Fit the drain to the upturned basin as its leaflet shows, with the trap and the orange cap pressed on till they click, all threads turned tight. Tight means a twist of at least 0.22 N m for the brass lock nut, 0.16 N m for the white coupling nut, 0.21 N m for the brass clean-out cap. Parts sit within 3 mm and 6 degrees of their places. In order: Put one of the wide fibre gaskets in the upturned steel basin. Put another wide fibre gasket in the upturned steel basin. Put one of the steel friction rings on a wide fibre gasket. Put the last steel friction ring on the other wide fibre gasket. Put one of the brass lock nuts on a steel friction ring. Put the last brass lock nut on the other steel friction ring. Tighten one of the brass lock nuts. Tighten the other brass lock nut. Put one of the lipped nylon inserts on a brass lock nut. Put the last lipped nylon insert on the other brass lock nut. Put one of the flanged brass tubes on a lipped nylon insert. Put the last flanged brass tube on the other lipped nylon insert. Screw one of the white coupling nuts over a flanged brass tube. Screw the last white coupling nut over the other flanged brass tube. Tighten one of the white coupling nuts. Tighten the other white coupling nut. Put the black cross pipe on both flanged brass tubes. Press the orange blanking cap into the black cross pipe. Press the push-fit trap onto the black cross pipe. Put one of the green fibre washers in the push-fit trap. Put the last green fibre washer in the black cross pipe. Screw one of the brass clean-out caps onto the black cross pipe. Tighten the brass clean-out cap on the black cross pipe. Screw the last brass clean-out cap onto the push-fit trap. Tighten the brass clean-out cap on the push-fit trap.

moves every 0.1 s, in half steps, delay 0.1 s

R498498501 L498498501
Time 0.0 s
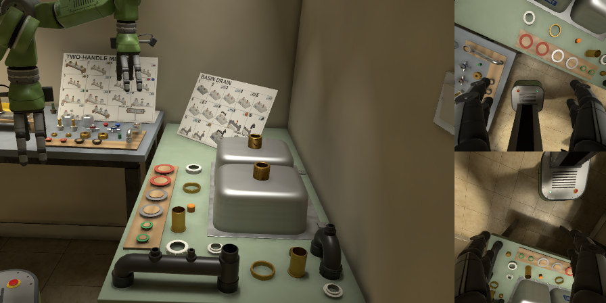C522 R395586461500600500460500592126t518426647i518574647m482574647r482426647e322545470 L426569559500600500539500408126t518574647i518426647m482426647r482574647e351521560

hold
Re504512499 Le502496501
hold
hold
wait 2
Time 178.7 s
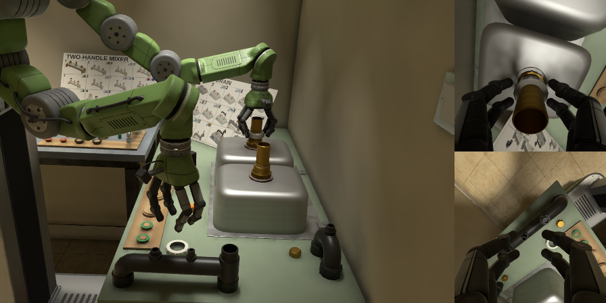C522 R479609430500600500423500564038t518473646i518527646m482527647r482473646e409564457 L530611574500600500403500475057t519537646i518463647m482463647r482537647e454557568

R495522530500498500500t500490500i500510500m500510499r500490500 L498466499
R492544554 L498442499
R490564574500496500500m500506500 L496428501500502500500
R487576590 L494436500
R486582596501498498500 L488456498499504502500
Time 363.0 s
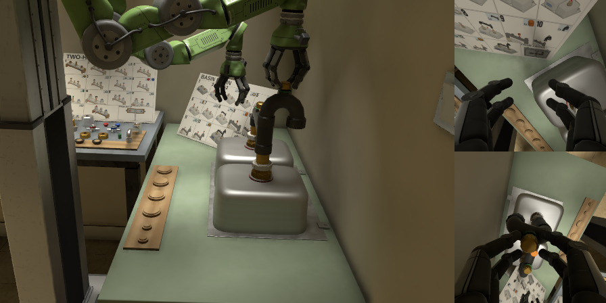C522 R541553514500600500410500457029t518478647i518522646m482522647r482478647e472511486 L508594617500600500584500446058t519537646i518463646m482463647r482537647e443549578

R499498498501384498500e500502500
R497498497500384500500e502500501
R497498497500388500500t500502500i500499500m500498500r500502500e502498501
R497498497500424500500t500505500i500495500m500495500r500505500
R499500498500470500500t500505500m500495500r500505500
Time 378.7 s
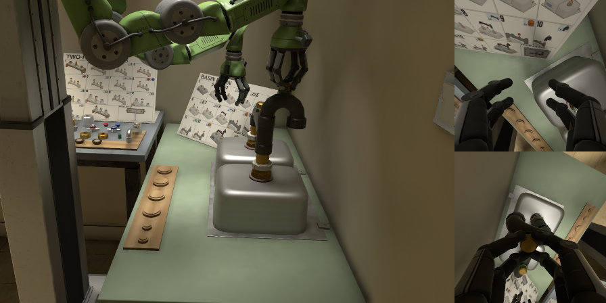C522 R541554514500600500405500468008t519485646i518510646m482505645r482492645e473515486 L508595617500600500584500446058t519537646i518463646m482463647r482537647e443549578

R499498498500616500500e504498501
R499498498500616500500m500493496r500507497e504500501
R497498495500616500500e502500501
R497498495501616498500e500500500
R497498497501616498500e502500501
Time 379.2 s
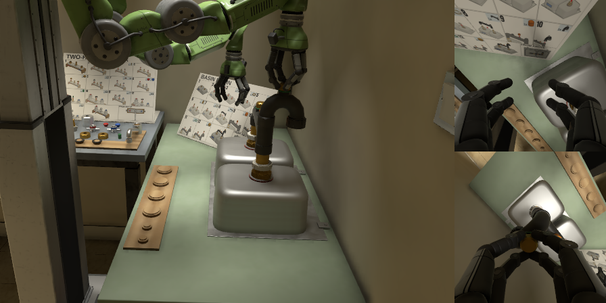C522 R541554514500600500428500569008t519486646i518510646m482503644r482493645e473515486 L508595617500600500584500446058t519537646i518463646m482463647r482537647e443548578

R497498497500616500500e504500501
R497498497502616501500e506500502
R497498497502608501500e502498499
R497498497500566500500
R497498495500524500500
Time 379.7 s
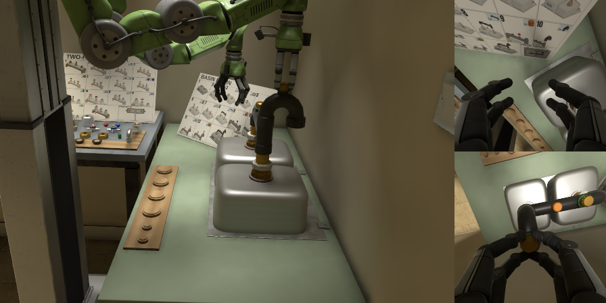C522 R541554514500600500521500598008t519486646i518510646m482503644r482494645e473515486 L508595617500600500584500446058t519537646i518463646m482463647r482537647e443548578

Rt500508497i500488495m500495498r500504499
R497498497i500490496m500497499r500502500
R497498497500504500500t500509497i500488495m500495498r500504499
R497500497500534500500t499508497i500489495m500495498e502500501
R497500497500560500500t499507498i500490496m500496499r500502499e502500501
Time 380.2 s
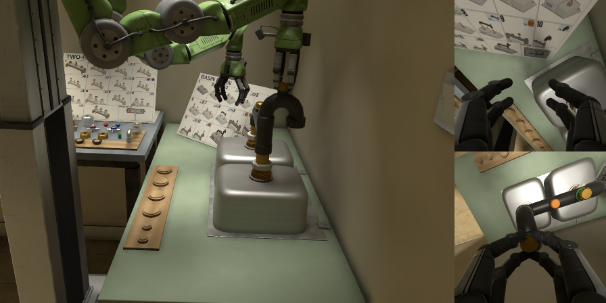C522 R541554514500600500530500595008t519486646i518510647m482503644r482493645e473515486 L508595617500600500584500446058t519537646i518463646m482463647r482537647e443548578

R497500497500546500500i500489496m500496498r500503499
Rt500508497i500488495m500494497r500504498
Rt500509496i500486494m500492496r500505498
Rt500510496r500506498
R497498497500506500500
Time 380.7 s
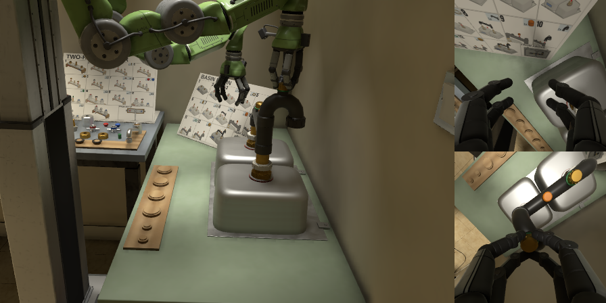C522 R542554514500600500554500584008t519486646i518510647m482503644r482493645e473515486 L508595617500600500584500446058t519537646i518463646m482463647r482537647e443548578

R497498497500534500500e502498501
R497500497500560500500t499508497i500488495m500495498r500503499e502500501
R497500497500546500500t499506498i500490496m500497499r500501500
hold
Rt500508497i501488495m500495497r501503499
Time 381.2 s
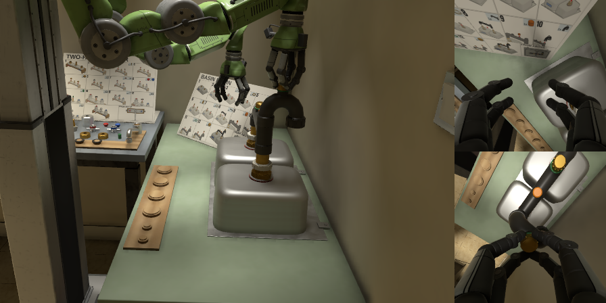C522 R542554514500600500577500563009t518486647i518510647m482503645r482493646e473515486 L508595617500600500584500446058t519537646i518463646m482463647r482537647e443548578

Rt500509496i501486494m500493496r501504498
R496500499501506498500t500510495i501485493m500492495r501506497
R496498499501534498500i501486494m500492497e500498500 Le502502501
R496498499500560500500t499510496
R496498499500546500500t499508497i501488495m501495498r501503499e502496501 Le502502501
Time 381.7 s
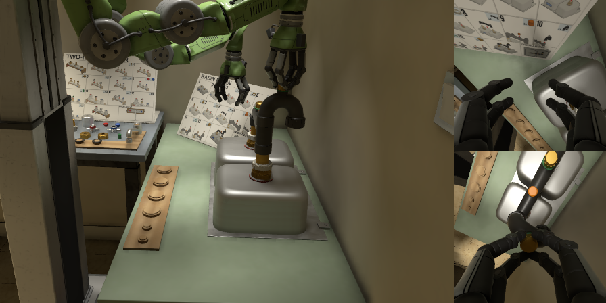C522 R541554514500600500587500549008t519486646i518510646m482503644r482493645e473515486 L508595617500600500584500446058t519537646i518463646m482463647r482537647e443549578

Rt499507497i501490496m501497498r501501499
Ri501490496
Rm501496498r501502499
R497498497500506500500t500509497i501487495m501493497r501504499
R497498497500536500500i501489495m501495497r501503499e504502501
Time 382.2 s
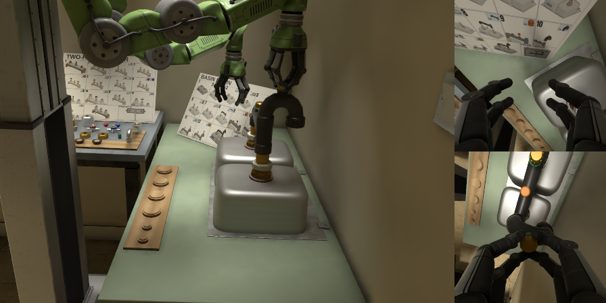C522 R541554514500600500593500536009t518485646i518510646m482503644r482493645e473515486 L508595617500600500584500446058t519537646i518463646m482463647r482537647e443549578

R499498498500560500500t500508497i501490496m501496498
R498498499500544500500i501491496
Ri501491496r501502499
R496498499501504498500t499509497i501490496m501493497
Rt500508497i500489495r500508496
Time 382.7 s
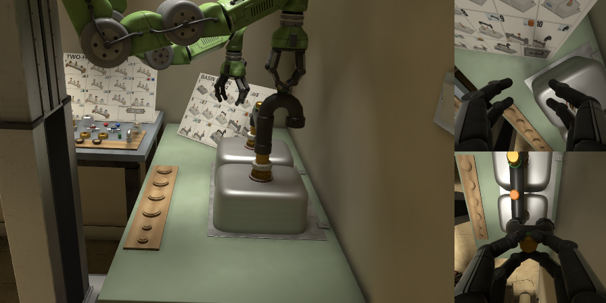C522 R542554514500600500600500506007t519485646i518509646m482504644r482493645e474516486 L508595617500600500584500446058t519537646i518463646m482463647r482537647e443549578

R496498499500500500500t500509497i500488495m500491497r500509496
Rm500492496
hold
R499498498500506500500m500492496
R497498497500536500500
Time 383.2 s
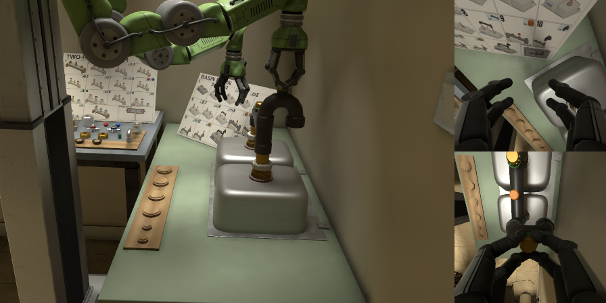C522 R541554514500600500600500505005t520487646i518508646m482503644r482494645e473516486 L508595617500600500584500446058t519537646i518463646m482463647r482537647e443549578

R496498499500560500500
R496498499500546500500
hold
hold
Rm500492496
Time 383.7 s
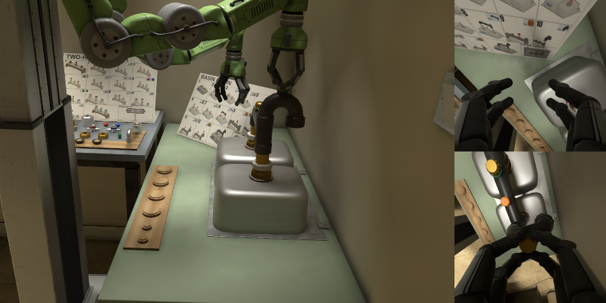C522 R541554514500600500597500475003t519487646i518506645m482504645r482495644e474518486 L508595617500600500584500446058t519537646i518463646m482463647r482537647e443549578

Rt499504498i500496497m500498498r500501498
Rt499497499i500507500m500510501r500491501
Rt499492500i500514501m500517502r500484502
Rt499491501i500516502m500518503r500482503
R496498499500496500500t499493501i500513502r500481503
R496500501500472500500t499496501i500506501m500505501r500483503
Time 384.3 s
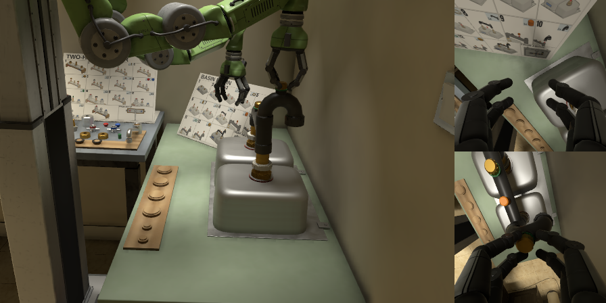C522 R542554514500600500597500476025t519478646i518519646m482519647r482487645e474518486 L508594617500600500584500446058t519537646i518463646m482463647r482537647e443549578

R495500503500446500500i500501500m500501500r500484502
R496502501500434500500r500485502
R496504499500436500500t499502500i500496500m500496500r500496502
R497504495500460500500t499505500i500495500m500494500r500502501
R498502493500484500500t499505500i500495500
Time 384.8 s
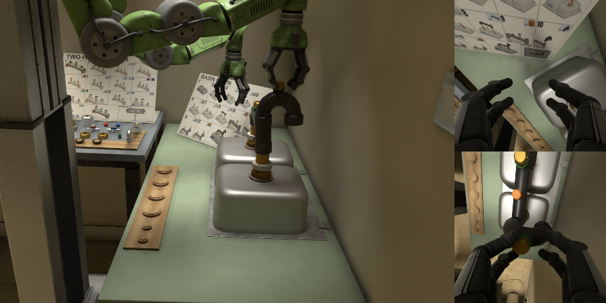C522 R541554515500600500597500523026t519479647i518521647m482521647r482472647e474516486 L508595617500600500584500446058t519537646i518463646m482463647r482537647e443549578

Rt499500500i500494500m500494500r500507500
Rt500498500i500494500m500499500r500506500
Ri500499500m500501500r500506500
Rr500507499
R497498497500502500500i500501499r500507499
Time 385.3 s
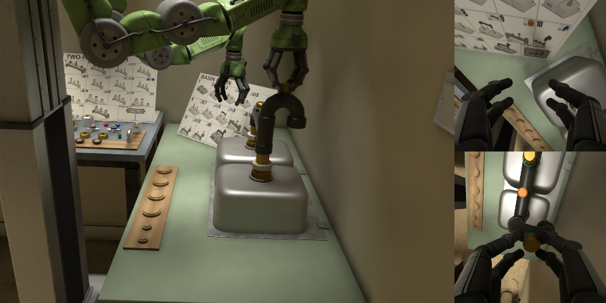C522 R541554514500600500596500526021t518479647i518517647m482517647r482482647e473516486 L508595617500600500584500446058t519537646i518463646m482463647r482537647e443549578

R497498497500506500500r500506500
R497498497500532500500r500505500
R499498498500554500500r500505500
R499498498500540500500r500506500
R497500497500516500500r500505500
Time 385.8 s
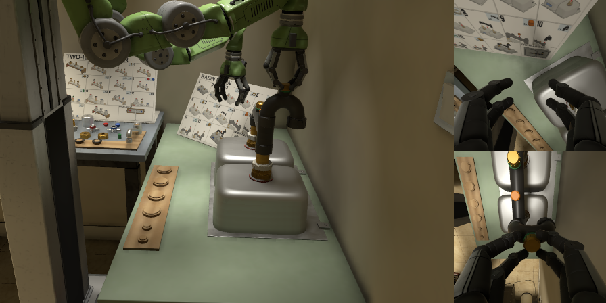C522 R541554514500600500600500501022t519479647i518517646m482517647r482490647e474517486 L508595617500600500584500446058t519537646i518463646m482463647r482537647e443549578

Rr500505500
Rt500504499i500495499m500493498r500504498
R499498498501502498500t500508497i500490496m500488495r500508495
R499498498501530498500t500510497i500486495m500485494r500512493e504502501
R497498497500560500500r500511494
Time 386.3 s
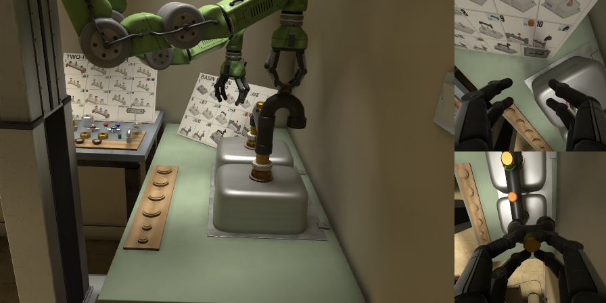C522 R541554514500600500600500493015t519484645i518515646m482511645r482494646e474518486 L508595617500600500584500446058t519537646i518463646m482463647r482537647e443549578

R496498499500548500500t500504499i500489496r500511495
Rt500504499i500490497m500492497r500511495
Rm500491497
Rr500512495
Ri500493497m500492497r500510496
Rt500501500i500497499m500497499r500504499
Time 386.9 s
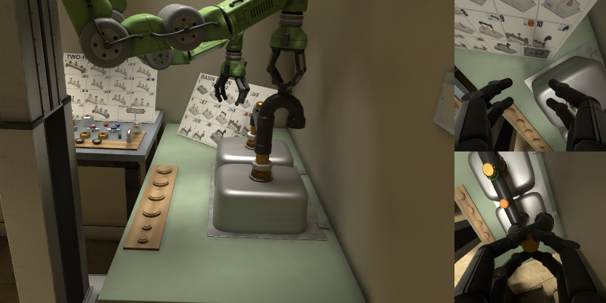C522 R541554514500600500595500468007t519488645i518511645m482509645r482495646e474519486 L508595617500600500584500446058t519537646i518463646m482463647r482537647e443549578

Rt500499500i500501500m500501500r500499500
Rt500498500m500502500
Rt500498500i500502500r500498500
Rt500497500i500503500m500502500r500497500
R499498498500498500500t500495500i500507500m500506500r500492500
R499498498500476500500t500494501i500510501m500510501r500483501
R497498497500448500500i500511501m500511501r500481500e495478496 Le502502501
R497498497500434500500t500497502i500507501m500507502
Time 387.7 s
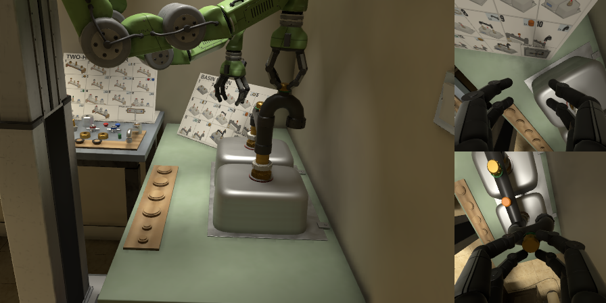C522 R541554514500600500598500481021t519481645i518519646m482517645r482485646e474518487 L508595617500600500584500446058t519537646i518463646m482463647r482537647e443549578

R497498497500436500500t500500501i500499500m500500501r500501500
R497500497500458500500t500503501i500496501m500497501r500503501
Rt500505500i500496500m500496500r500503501
Rt500505500i500496500m500495500r500504500
R499498498t500505500i500495500m500495500r500505500
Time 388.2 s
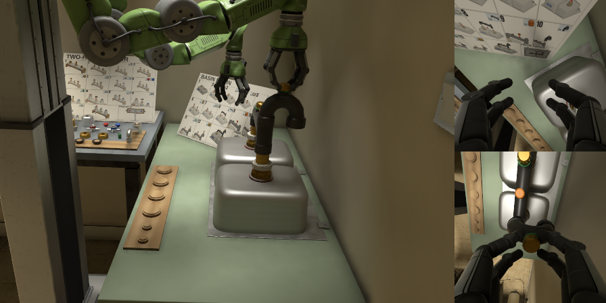C522 R541554514500600500598500519020t519483647i518519647m482519646r482479647e473514486 L508595617500600500584500446058t519537646i518463646m482463647r482537647e444549578

Rt500505500i500495500m500495500
Rt500505500i500495500m500495500r500504500
Rt500505500i500495500m500495500r500505500
R497498497500504500500t500505500i500495500m500495500r500505500
R497498497500530500500t499500500i500500499m500500499r500505500
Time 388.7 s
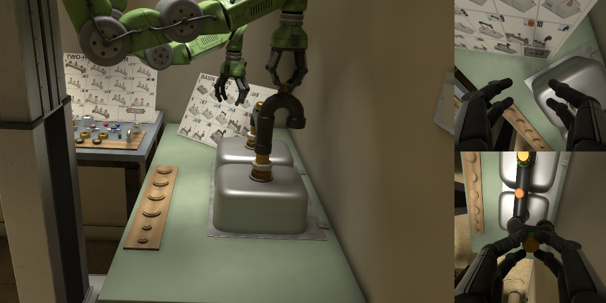C522 R541554514500600500598500518008t519490647i518514647m482513647r482486647e473514486 L508595617500600500584500446058t519537646i518463646m482463647r482537647e444549578

R497500497500554500500i500501499m500500499r500505500
R497500497502542499500r500502500
R497498497502518499500t500507498i500493499m500492498r500503499
R499498498500504500500t500511496i500488496m500487496r500506497
R499498498
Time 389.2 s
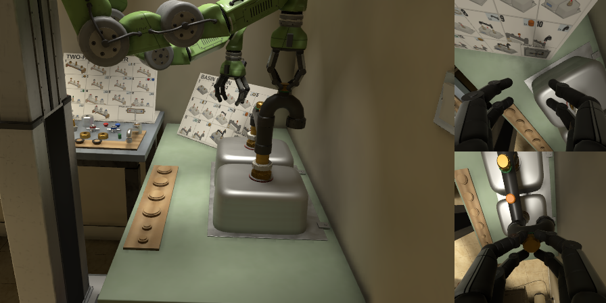C522 R541554514500600500599500490008t518489647i518513647m482512646r482490646e473517486 L508595617500600500584500446058t519537646i518463646m482463647r482537647e443549578

Ri500489496r500507496
R497498497500524500500t500507497e502498501 Le502502501
R497498497500554500500
R497498497500550500500
Rt499508497m500490496r500507497
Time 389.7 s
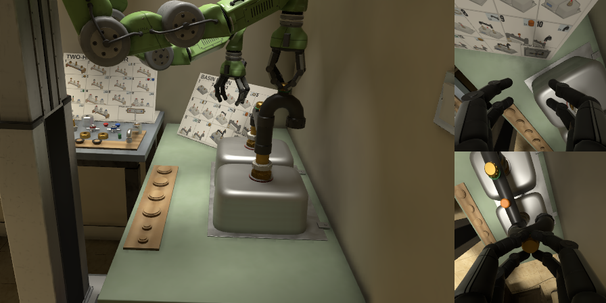C522 R541554514500600500594500466001t519492647i518508645m482510646r482492645e474517486 L508595617500600500584500446058t519537646i518463646m482463647r482537647e444549578

Rt499509496i500492497m500488495r500508497
R497498497500502500500i500490495r500509496
hold
Ri500491496m500489495r500508496
Rt500504498i500496498m500495498r500504498
Rt500499500i500501500m500501500r500499500
hold
Rt500498500i500502500m500501500r500498500
Rt500498500i500503500m500502500r500497500
R497498497501500498500t500496500i500505500m500504500r500495500
R497496497501480498500t499489500i500514501m500511500r500486501
